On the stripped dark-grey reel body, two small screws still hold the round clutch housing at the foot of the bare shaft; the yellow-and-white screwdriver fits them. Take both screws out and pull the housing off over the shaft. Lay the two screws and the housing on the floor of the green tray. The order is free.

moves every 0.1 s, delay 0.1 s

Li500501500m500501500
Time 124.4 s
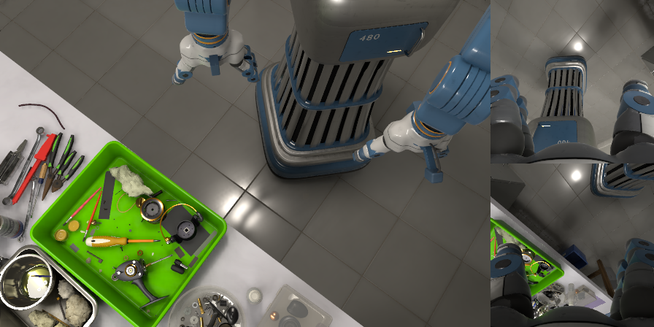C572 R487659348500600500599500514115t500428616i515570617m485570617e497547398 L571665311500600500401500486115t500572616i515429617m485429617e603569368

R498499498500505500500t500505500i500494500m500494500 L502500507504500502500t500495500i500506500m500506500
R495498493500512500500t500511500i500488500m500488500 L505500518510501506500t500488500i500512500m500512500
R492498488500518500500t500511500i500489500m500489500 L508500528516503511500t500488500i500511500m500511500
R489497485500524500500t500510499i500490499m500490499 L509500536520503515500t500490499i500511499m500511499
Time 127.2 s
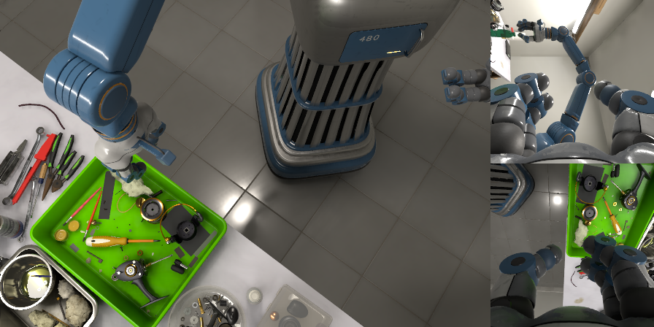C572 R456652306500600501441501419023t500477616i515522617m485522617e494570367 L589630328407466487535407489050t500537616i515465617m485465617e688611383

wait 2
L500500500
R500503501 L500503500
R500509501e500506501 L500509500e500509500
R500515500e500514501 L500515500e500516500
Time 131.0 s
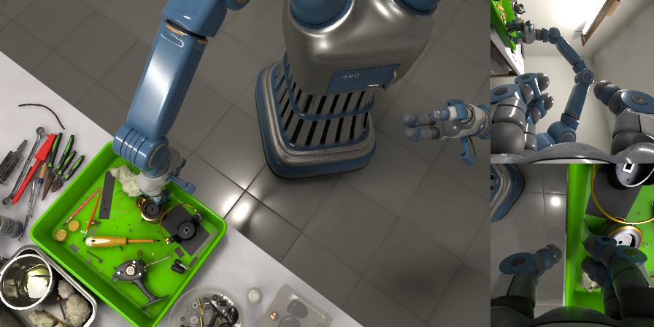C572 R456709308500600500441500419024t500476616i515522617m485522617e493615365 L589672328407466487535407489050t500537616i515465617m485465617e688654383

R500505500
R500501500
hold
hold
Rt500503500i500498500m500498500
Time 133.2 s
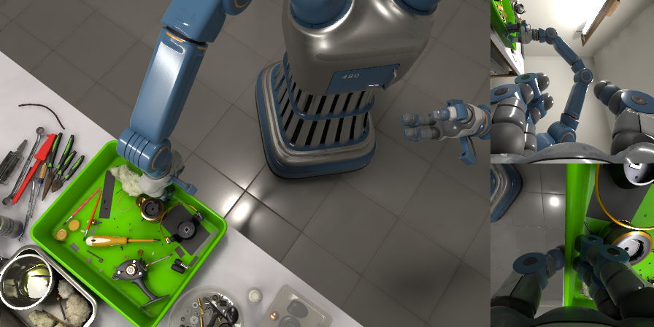C572 R456712309500600499441499419000t500488615i515510619m485510619e492616364 L589672328407466487535407489050t500537616i515465617m485465617e688654383

R500499502
R500499503
R500499505501499499500
R499499507501498499500
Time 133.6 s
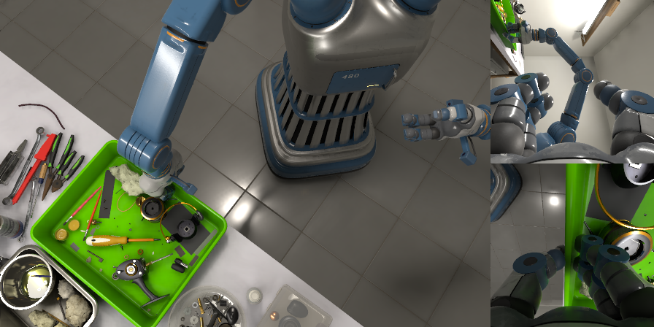C572 R456712309499600499441499419000t500488615i515510619m485510619e492616364 L589672328407466487535407489050t500537616i515465617m485465617e688654383

R499499509501497499500
R498499512501496500500
R497499515501495500500
R497499518501494499500
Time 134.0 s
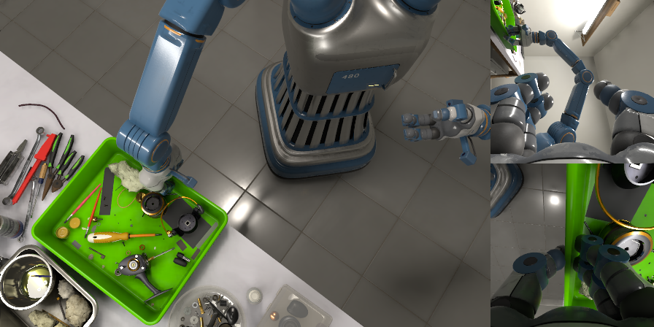C572 R456712313499600499445499417000t500488615i515510619m485510619e492614367 L589672328407466487535407489050t500537616i515465617m485465617e688654383

R496500521501494499500
R496499523501493500500
R496499525501493500500
R496499525501493499500
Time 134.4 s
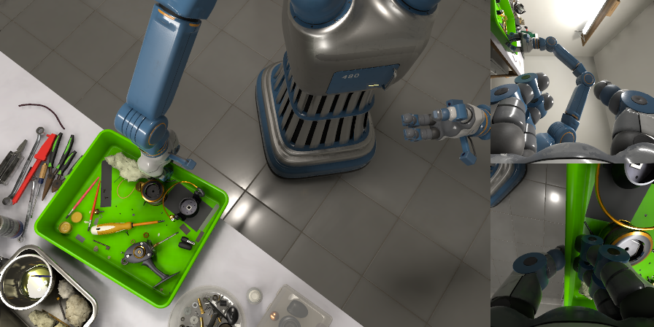C572 R454712321499600499453499412000t500488615i515510619m485510619e490610372 L589672328407466487535407489050t500537616i515465617m485465617e688654383

R495499524501493499500
R496499523501494500500
R496499521501495500500
R496499519501495499500
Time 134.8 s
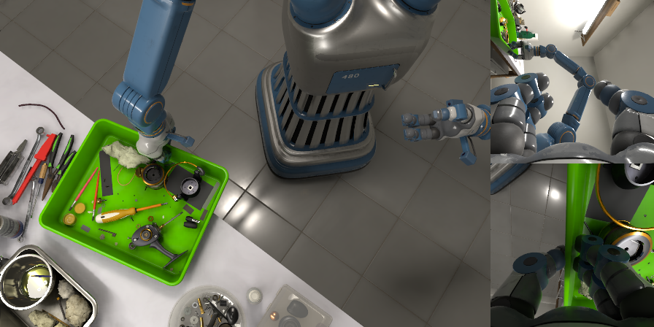C572 R452712332499600498462498407000t500488615i515510619m485510619e488606378 L589672328407466487535407489050t500537616i515465617m485465617e688654383

R497499516501496499500
R498499514502497500500t500512492
R499499510502498500500
R499499508
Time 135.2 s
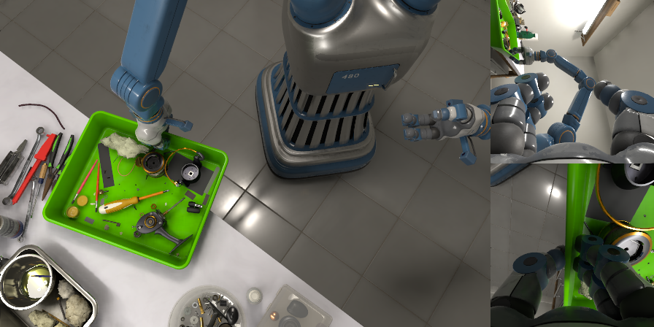C572 R450712339499600499468499405000t500488615i515511619m485510619e487604382 L589672328407466487535407489050t500537616i515465617m485465617e688654383

R499499505501499500500
R499499504
hold
hold
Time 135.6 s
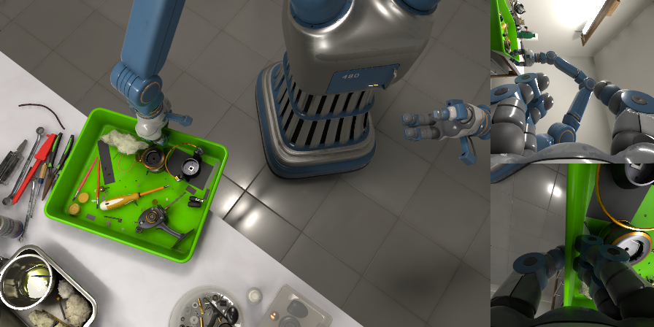C572 R450712341499600499469499405000t500488615i515510619m485510619e487603383 L589672328407466487535407489050t500537616i515465617m485465617e688654383

hold
hold
hold
hold
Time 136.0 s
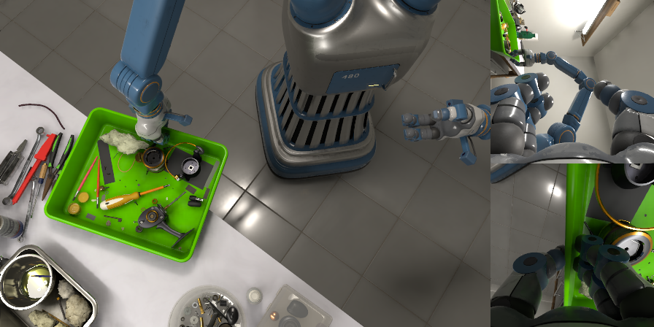C572 R450712341499600499469499405000t500488615i515510619m485510619e487603383 L589672328407466487535407489050t500537616i515465617m485465617e688654383

R501499501
hold
hold
hold
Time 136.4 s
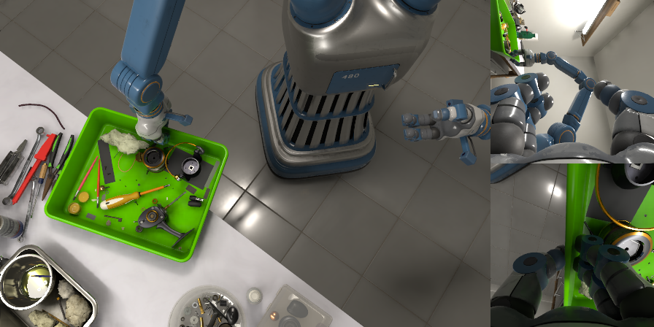C572 R450712341499600499469499405000t500488615i515510619m485510619e487603383 L589672328407466487535407489050t500537616i515465617m485465617e688654383

Rt500506496i500493496m500493496
Rt500501500i500499500m500499500
Rt500499500i500503500m500504500
Rt500499499i500502498m500502498
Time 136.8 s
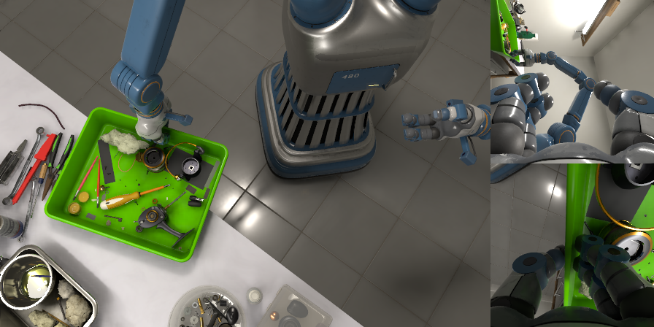C572 R450712341499600499469499405002t500487615i515511619m485511619e487603383 L589672328407466487535407489050t500537616i515465617m485465617e688654383

Rt500499499i500503498m500504499
Rt500498499i500505499m500503498
Rt500492499i500508499m500508499
Rt500490500
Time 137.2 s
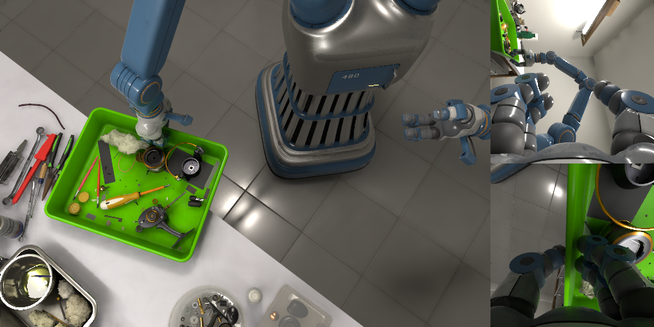C572 R450712341499600500469500405007t500485615i515514617m485514618e487603383 L589672328407466487535407489050t500537616i515465617m485465617e688654383

Ri500505500
Rt500497501
R500493500
R500482501
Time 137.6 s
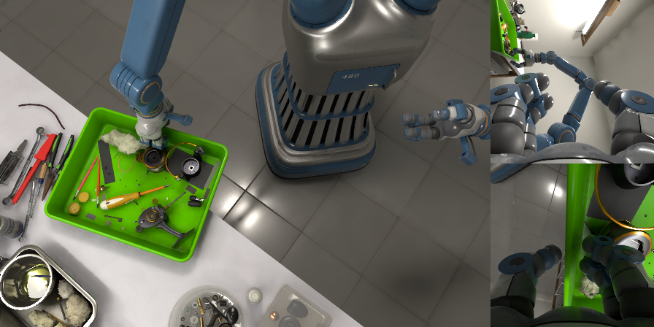C572 R450712341499600500469500405022t500476615i515520617m485520617e487603383 L589672328407466487535407489050t500537616i515465617m485465617e688654383

R500474497500495500500t500501500
R501472490500486500500
R502479482500478500500
R503490478500473500500
